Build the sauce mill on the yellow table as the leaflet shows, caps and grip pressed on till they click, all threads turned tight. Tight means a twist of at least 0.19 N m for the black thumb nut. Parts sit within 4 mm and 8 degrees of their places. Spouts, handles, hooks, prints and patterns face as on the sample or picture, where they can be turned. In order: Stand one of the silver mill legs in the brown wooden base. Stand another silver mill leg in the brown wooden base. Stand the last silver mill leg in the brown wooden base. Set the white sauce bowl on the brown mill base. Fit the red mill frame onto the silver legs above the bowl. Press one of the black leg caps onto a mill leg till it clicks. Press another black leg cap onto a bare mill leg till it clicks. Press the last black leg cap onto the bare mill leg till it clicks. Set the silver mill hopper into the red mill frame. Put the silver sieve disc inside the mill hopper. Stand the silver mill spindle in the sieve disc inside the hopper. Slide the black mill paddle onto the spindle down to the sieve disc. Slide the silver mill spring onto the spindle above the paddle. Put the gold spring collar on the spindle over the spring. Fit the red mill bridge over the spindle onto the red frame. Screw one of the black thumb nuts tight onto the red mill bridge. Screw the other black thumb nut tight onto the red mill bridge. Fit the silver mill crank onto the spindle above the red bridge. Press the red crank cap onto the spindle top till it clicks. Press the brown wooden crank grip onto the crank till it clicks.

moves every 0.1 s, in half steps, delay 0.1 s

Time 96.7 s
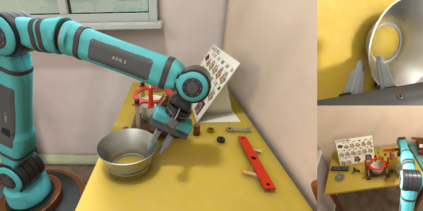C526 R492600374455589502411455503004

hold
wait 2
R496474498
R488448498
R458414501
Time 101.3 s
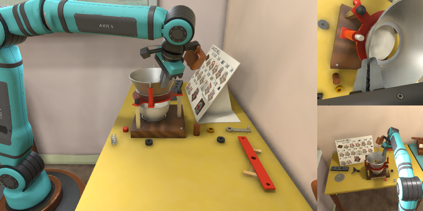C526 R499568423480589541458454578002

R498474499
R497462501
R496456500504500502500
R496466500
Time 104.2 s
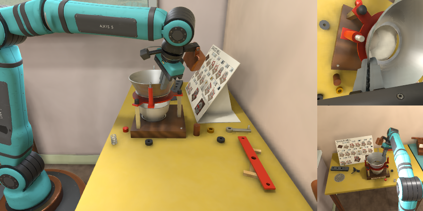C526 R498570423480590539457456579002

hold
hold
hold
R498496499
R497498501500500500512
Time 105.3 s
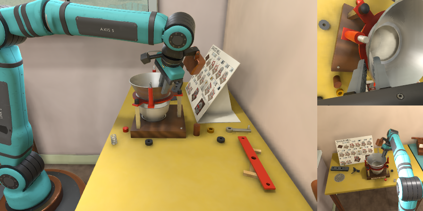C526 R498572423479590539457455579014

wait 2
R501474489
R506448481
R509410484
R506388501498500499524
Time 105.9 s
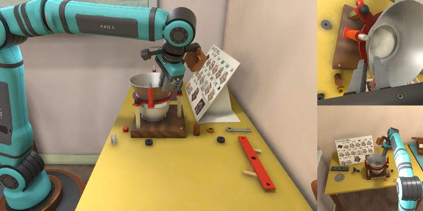C526 R500566421479589540457455579014

R499394547494500494500
R491418595491502491500
R485446636489502487500
R485466653490502485500
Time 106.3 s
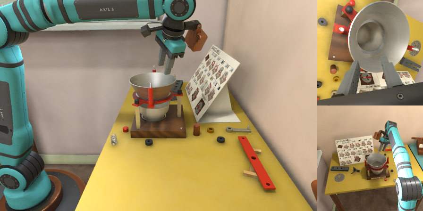C526 R499551435484592535456462581038

R486482659488502484500
R486492661488502484500
R485504663489502483500
R484514660491502483500
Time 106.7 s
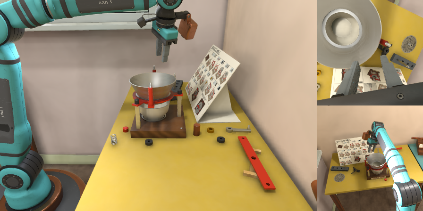C526 R497550461492596528454471584038

R484530659491502483500
R486540655490502485500
R487554653490502485500
R487564649490502485500
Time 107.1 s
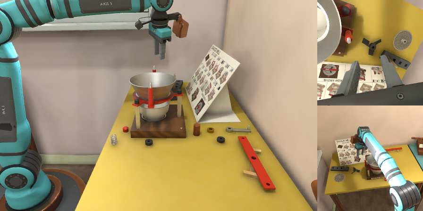C526 R496556483499597523453479586038

R487576644490502485500
R487584640490502485500
R486590637492502486500
R487594633492502486500
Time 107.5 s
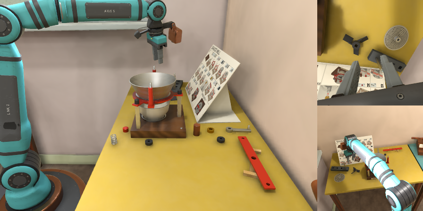C526 R494570509508598517452489587038

R488596631492502486500
R487598628492502486500
R488602622493500489500
R488602608492500489500
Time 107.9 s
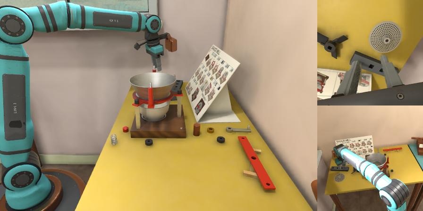C526 R492587529515598511453497588038

R491592582
R493574553497500494500
R494546527
R496522511
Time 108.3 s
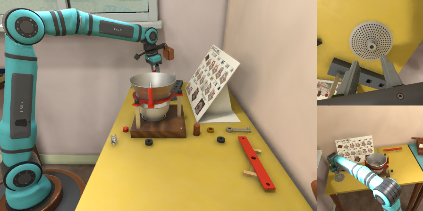C526 R492599538518598509453501588038

hold
hold
hold
hold
R500516500
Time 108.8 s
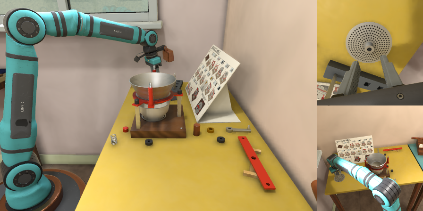C526 R492599538518598509453500588038

R500538500502502501500
R502560501
R500570500
R500562500
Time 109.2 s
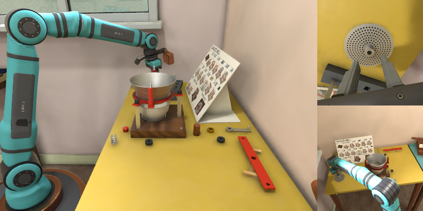C526 R492606538518598510453500588038

R498548499
R498526499
hold
hold
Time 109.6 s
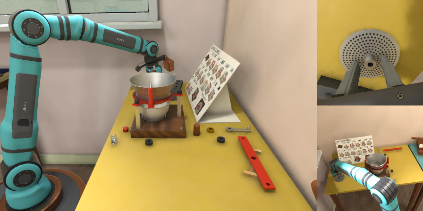C526 R492613538518598510453500588038

hold
R498498499500500500461
hold
hold
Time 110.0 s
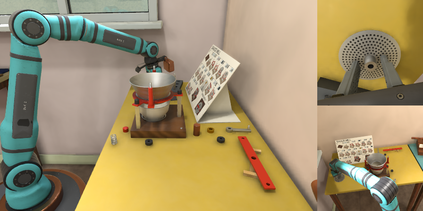C526 R492614538518598510453500588022

hold
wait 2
R497472501
R497444496
R497404480
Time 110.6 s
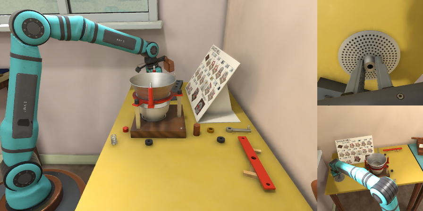C526 R492611538518598510453500588019

R496378459
R496366434
R494366412
R495368399
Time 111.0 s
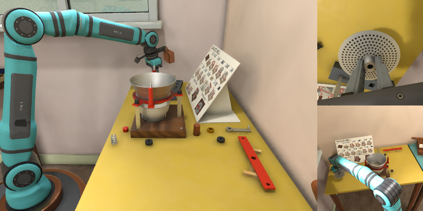C526 R492592529518598510453499588019

R495372390
R496374388
R495376385
R494380382498500499500
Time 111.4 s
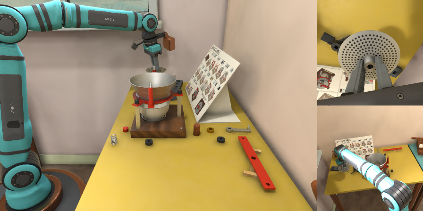C526 R492574514518598510453499588019

R493384377
R492394370
R494402364
R493416356
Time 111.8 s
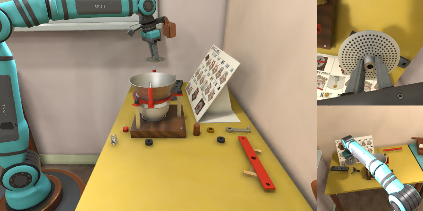C526 R491556494518598510453499588019

R494428350
R494446343
R494464339
R492488338
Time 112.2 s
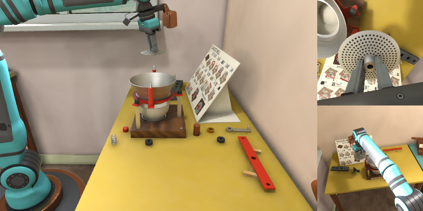C526 R491546470518598510453499588019

R492514342
R493552365
R495584394
R497594432
